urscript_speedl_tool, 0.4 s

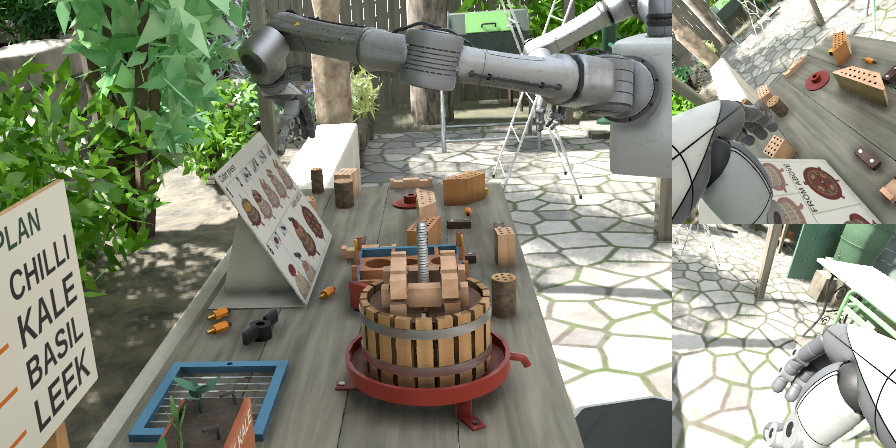R 606 489 2483, -17 96 21, 78 0 62, 30, tips 15 28 134, 26 74 135, 7 74 135, -11 43 71. L -106 343 1715, 0 100 0, -28 0 -96, 104, tips 7 26 126, 25 -128 124, 7 -129 125, -11 -129 121. Base. Camera 602, -2 29 96, 100 7 0

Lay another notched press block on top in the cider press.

speedl(in_tool([-0.001, -0.007, -0.005, 0.00, 0.00, 0.00]), a=5) # right
rq_move(182) # right
set_thumb([0.000, 0.000, 0.000]) # right
set_index([0.000, 0.000, 0.000]) # right
set_middle([0.000, 0.000, 0.000]) # right
set_ring([0.000, 0.000, 0.000]) # right
speedl(in_tool([-0.002, 0.008, 0.003, 0.01, 0.00, 0.00]), a=5) # left
rq_move(0) # left
set_thumb([0.000, 0.000, 0.000]) # left
set_index([0.000, 0.000, 0.000]) # left
set_middle([0.000, 0.000, 0.000]) # left
set_ring([0.000, 0.000, 0.000]) # left
set_base([-0.001, 0.001, 0.001])
